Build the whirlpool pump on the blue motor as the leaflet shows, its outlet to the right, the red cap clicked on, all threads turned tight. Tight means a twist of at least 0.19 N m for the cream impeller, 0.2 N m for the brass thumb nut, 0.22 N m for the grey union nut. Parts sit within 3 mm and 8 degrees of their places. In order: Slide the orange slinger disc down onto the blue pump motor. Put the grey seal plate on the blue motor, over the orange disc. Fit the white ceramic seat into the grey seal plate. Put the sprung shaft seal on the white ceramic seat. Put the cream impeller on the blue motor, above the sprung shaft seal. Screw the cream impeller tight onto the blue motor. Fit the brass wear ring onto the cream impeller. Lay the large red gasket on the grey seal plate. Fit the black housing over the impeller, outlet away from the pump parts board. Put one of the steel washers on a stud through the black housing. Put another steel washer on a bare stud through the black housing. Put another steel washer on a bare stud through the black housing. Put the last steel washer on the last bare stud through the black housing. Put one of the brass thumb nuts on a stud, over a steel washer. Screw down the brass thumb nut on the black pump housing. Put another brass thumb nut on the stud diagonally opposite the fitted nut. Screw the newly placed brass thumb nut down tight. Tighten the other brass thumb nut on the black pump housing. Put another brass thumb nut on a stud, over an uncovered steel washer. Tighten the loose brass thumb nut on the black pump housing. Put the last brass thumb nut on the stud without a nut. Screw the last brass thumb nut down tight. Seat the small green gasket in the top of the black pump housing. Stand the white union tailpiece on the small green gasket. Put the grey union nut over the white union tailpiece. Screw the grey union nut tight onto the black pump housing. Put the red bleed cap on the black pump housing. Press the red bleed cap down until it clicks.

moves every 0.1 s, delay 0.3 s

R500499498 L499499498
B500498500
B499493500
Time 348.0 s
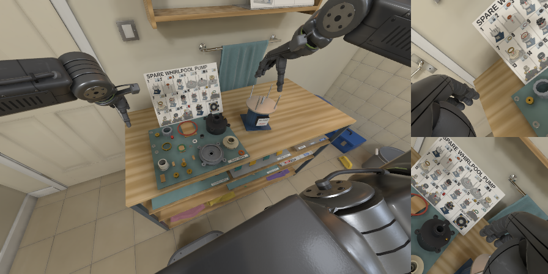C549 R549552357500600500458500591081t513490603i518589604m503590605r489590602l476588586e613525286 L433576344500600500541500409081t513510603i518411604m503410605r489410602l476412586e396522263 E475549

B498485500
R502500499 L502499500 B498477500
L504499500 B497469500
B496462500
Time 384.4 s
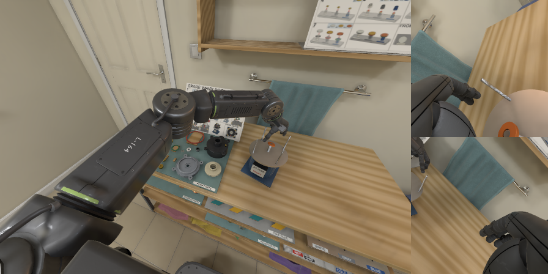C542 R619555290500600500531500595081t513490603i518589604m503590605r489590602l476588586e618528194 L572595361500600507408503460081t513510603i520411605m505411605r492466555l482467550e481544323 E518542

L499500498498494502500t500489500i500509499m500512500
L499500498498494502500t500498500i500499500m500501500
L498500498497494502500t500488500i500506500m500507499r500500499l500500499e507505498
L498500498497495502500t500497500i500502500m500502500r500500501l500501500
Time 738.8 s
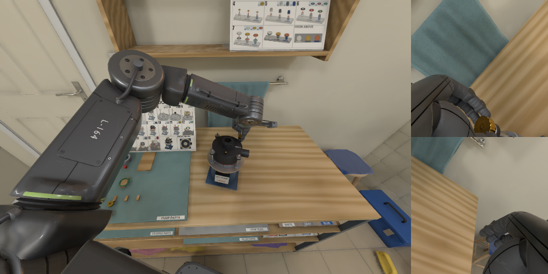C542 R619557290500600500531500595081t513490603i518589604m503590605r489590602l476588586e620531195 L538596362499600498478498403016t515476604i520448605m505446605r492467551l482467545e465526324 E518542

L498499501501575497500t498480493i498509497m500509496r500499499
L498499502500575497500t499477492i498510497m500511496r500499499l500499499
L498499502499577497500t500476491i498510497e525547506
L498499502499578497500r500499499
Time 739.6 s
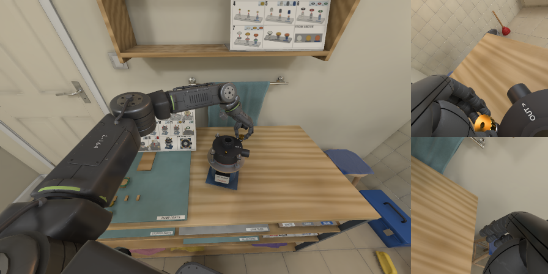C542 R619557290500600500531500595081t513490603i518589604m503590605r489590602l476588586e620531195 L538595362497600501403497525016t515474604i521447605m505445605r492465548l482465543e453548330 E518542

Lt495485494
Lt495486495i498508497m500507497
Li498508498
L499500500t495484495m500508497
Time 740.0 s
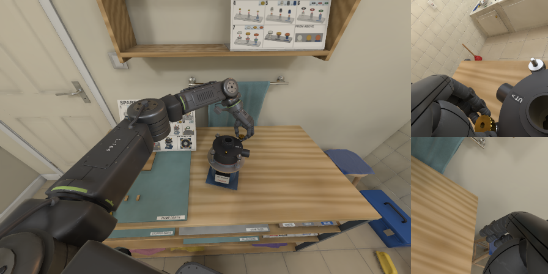C542 R619557290500600500531500595081t513490603i518589604m503590605r489590602l476588586e620531195 L538595362500600500414500552016t514475604i521447605m505445605r492464547l482465543e463552329 E518542

hold
hold
hold
Lt498490497i499505498m500505498
Lt500498500i500501500m500501500
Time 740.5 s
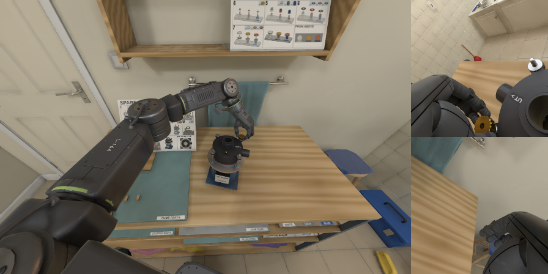C542 R619557290500600500531500595081t513490603i518589604m503590605r489590602l476588586e620531195 L538595362500600500415500552017t513475604i520447606m505445605r492464547l482465543e463552329 E518542

Lt500501500i500499500m500499500
Lt500502500i500498500m500499500
Lt499502500i500498500m500498500
Lt500502500i499498500m500497500
Li499498500m500498500
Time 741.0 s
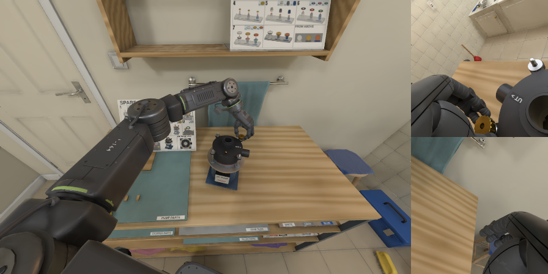C542 R619557290500600500531500595081t513490603i518589604m503590605r489590602l476588586e620531195 L538595362500600500415500552019t514477605i521446606m505445605r492464547l482465543e463552329 E518542

hold
Lm500501500
Li500498500r500500501l500500501
L499499499500495500500t499500500i500499500m501500500r500501503
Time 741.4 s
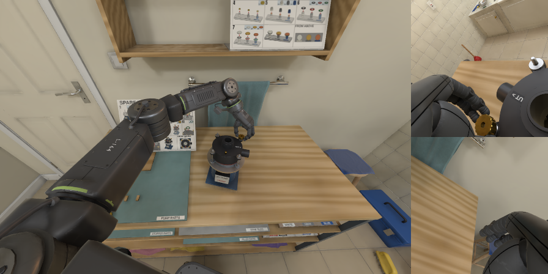C542 R619557290500600500531500595081t513490603i518589604m503590605r489590602l476588586e620531195 L538596362500600500415500552024t513479605i520443606m505442605r492464547l482465543e463552329 E518542

L499499499500482500500l500502504
L499499500500466500500r500501505l500501503
L498499500500449500500l501502503e458481502
L498498499500437500500l501501503
L498498498500431499500r500500502
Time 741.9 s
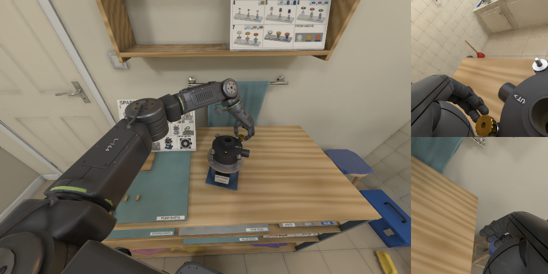C542 R619557290500600500531500595081t513490603i518589604m503590605r489590602l476588586e619531195 L538596362499600500410499544025t513479605i520442606m505442605r492465550l482466545e461552329 E518542

L499498497500429498500
L499499497501429497500r500500502l500500501
L499499498501428497500
L499498499501427498500l500500501e536461487
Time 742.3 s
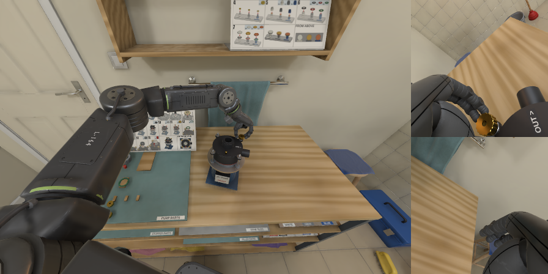C542 R619557290500600500531500595081t513490603i518589604m503590605r489590602l476588586e620531195 L538595362497600500402497481025t512479605i520442606m506442605r492466553l482468549e450544329 E518542

L499498500502425499500r500501501
L499497501502424499500
L499497501503424500500
L499498500502424501500e568498482
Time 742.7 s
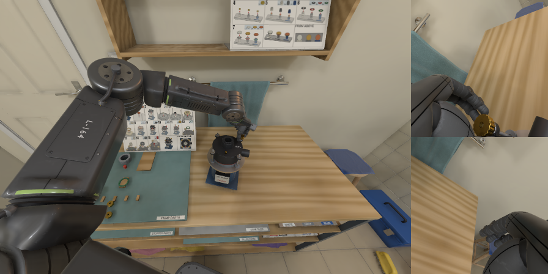C542 R619557290500600500531500595081t513490603i518589604m503590605r489590602l476588586e620531195 L538596361499600498441498419025t512479605i520442606m506442605r492466555l482468550e453530326 E518542

L499499499502429501500e569500478
L500498498501448501500
hold
L499498497501487501500t501499500
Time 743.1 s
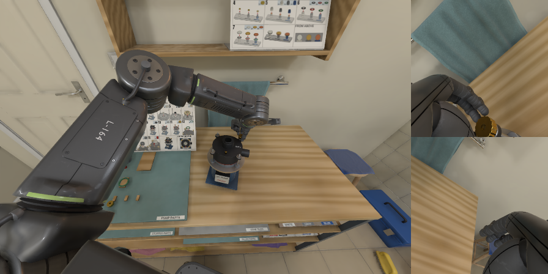C542 R619557290500600500531500595081t513490603i518589604m503590605r489590602l476588586e620531195 L538596362501600498517498402026t512480605i520442606m506442605r492467556l482468550e469526323 E518542

L498499498
hold
hold
Lt500496500i500505500m500503500
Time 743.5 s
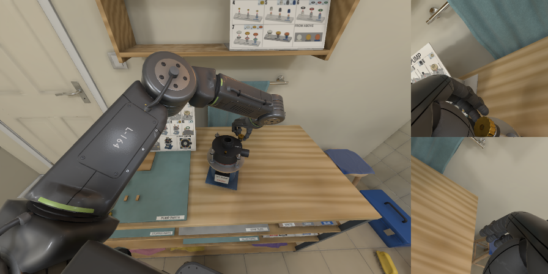C542 R619557290500600500531500595081t513490603i518589604m503590605r489590602l476588586e619531195 L538595362500600500550500413025t512480605i520442606m506442605r492467556l482468550e481526318 E518542

Lt500494500i500506500m500505500
Lt500498500i500502500m500501500
Lt501487496i499505498m499505498r500500499l500499499
L498500499500502500500t503474490i498511496m499510495r500500497l500500498
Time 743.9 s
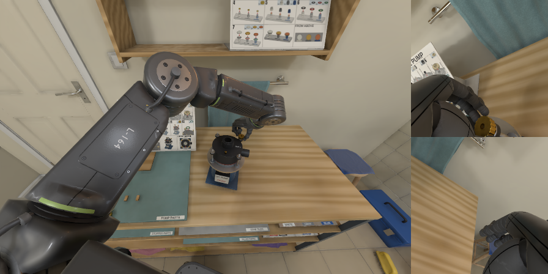C542 R619557290500600500531500595081t513490603i518589604m503590605r489590602l476588586e619531195 L538595362500600500551500414023t513479605i520444606m506443605r492467556l482468550e481526318 E518542

L498500500500512500500t503470487i498514495m499513494l501500498
L498499500500526500500i498514495l501500498
L498499501499545500500t504469486i498517494m500514494r500500498l501499498
L498499500499560500500t504470486i498516494r500500498e444504520
L498499500499571499500t504471487i499515494m500512495r500500498l500500498
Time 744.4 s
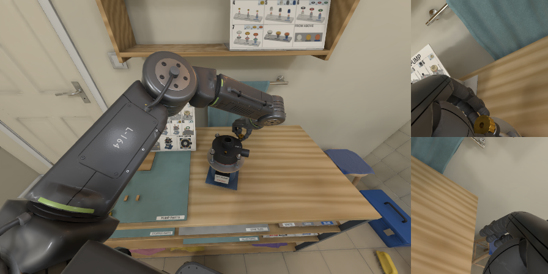C542 R619557290500600500531500595081t513490603i518589604m503590605r489590602l476588586e619531195 L538595362500600500546500411017t512475604i519446605m505446604r492467553l482467548e481526318 E518542

L499499500500575499500t503474489i499512496m499510496r500500498l500500498
L499499500500577499500t502477491i499511496m499508497r500500498
L499499499501577499500t501479493i498509497m500506498r500500498l500500498
L499499500501576498500t501482494i499508498r500499498l500499498
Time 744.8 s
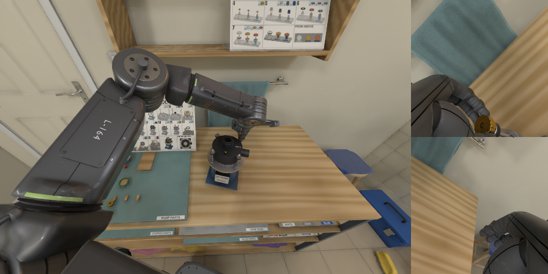C542 R619557290500600500531500595081t513490603i518589604m503590605r489590602l476588586e620531195 L538596362499600498487498401016t513476604i520447605m506447604r492467551l483467546e467525323 E518542

L499499500500575498500t501484494m500505498
L499499501500575497500t502484495
L499499501500576497500r499499499
L499499500499577497500t501480493i498510496m500507497l500499500e534543504
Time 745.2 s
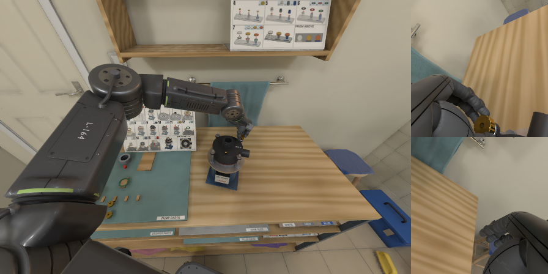C542 R619557290500600500531500595081t513490603i518589604m503590605r489590602l476588586e620531195 L538596361497600499420497441017t512476604i520446605m505446605r492466549l482466544e451532327 E518542

L499499499499575497500t501479492i498511496m500508497
L499499498498556497500t500479492i498513496r500499499
L500499498498534497500t500476491i498515496m500510497
L499499498t500474490i498516495m499511496r500499499
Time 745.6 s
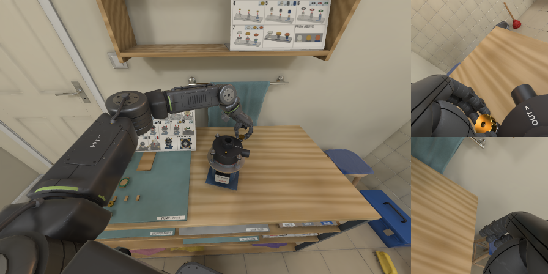C542 R619557290500600500531500595081t513490603i518589604m503590605r489590602l476588586e620531195 L538596362497600501401497515017t514475604i520445605m505446604r491465548l482465543e451548330 E518542

Lt500475490i497515495m499510496
Lt500478492i498512496m499508497
Lt500482494i498510497m500506498
Lt500487497i499507498m500504499
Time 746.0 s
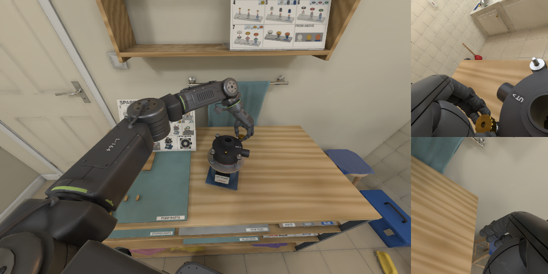C542 R619557290500600500531500595081t513490603i518589604m503590605r489590602l476588586e620531195 L538595362500600500414500551016t513475604i521446606m505447605r492464547l482465543e462552329 E518542

Lt500496499i499502499m500502499
Lt500500499i500499500m500500499
Lt500500499i500499500m500499500
Lt500501500i500498500m500498500
Lt500501500i500497500m500497500
Lt500502500i500497500m500497500
hold
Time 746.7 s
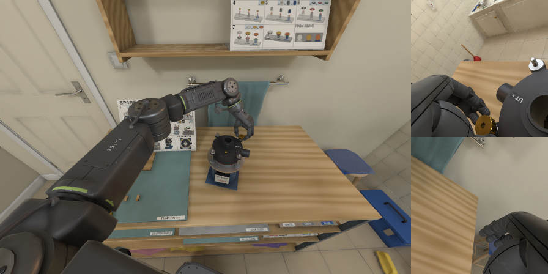C542 R619557290500600500531500595081t513490603i518589604m503590605r489590602l476588586e620531195 L538595362499600500415500552020t513478604i520445606m505446605r492464547l482465543e463552329 E518542

L499499499501498500500
L499499499501487500500r500501504l500502502e485494501
L498500499501472500500r500501503l501502503
L498499499500453500500r500502506l500502505
L498500499500439499500m501499500r500500503e458471500
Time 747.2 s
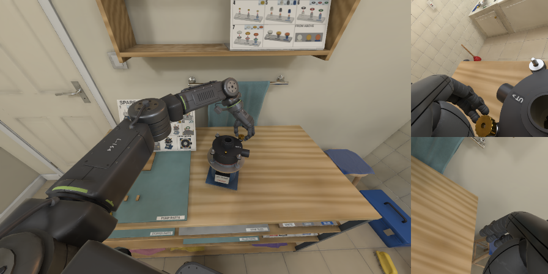C542 R619557290500600500531500595081t513490603i518589604m503590605r489590602l476588586e620531195 L538595362499600500414500552025t513480604i520441606m505443605r492464547l482465543e463552329 E518542

L498499499500432498500r500500503l500500503
L499498498501429498500r500500502
L499498497500429497500r500501503l500500501e505438486
L499498497501429497500r500500502l500500501
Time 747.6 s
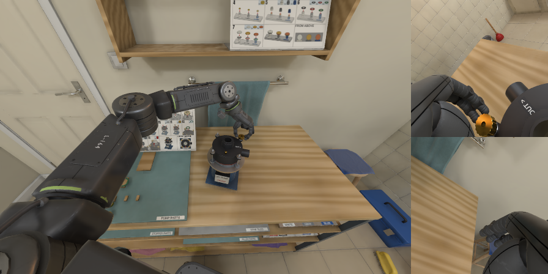C542 R619557290500600500531500595081t513490603i518589604m503590605r489590602l476588586e620531195 L538596362497600501401497515026t513480604i520441606m505442605r492466552l482467547e453548330 E518542

L499498498501428498500r500500501
L499498500502426499500e543474487
L499498502502424499500e546498494
L499498502503424500500
